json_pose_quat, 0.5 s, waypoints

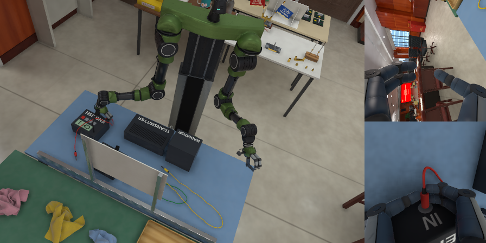R 219 -552 25, 11 32 -94, 27 90 34, 7, tips 0 -15 128, 12 8 130, -12 11 131. L 530 431 288, 88 41 -26, -24 -11 -97, 32, tips 0 25 130, 12 -24 131, -12 -24 130. Base. Camera 1356 -100 1631, -62 4 -78, -14 98 16
{"right": {"position": [0.219, -0.552, 0.025], "rotation": [0.032, 0.143, 0.975, 0.170], "gripper": 0.007, "thumb": [0.000, -0.015, 0.128], "index": [0.012, 0.008, 0.130], "middle": [-0.012, 0.011, 0.131]}, "left": {"position": [0.530, 0.431, 0.288], "rotation": [0.513, -0.669, 0.427, -0.327], "gripper": 0.032, "thumb": [0.000, 0.025, 0.130], "index": [0.012, -0.024, 0.131], "middle": [-0.012, -0.024, 0.130]}, "base": [0.000, 0.000, 0.000]}

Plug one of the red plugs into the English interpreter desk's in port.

{"right": {"position": [0.217, -0.552, 0.026], "gripper": 0.020, "thumb": [0.000, -0.020, 0.129], "index": [0.012, 0.018, 0.130], "middle": [-0.012, 0.018, 0.130]}, "left": {"middle": [-0.012, -0.024, 0.131]}}
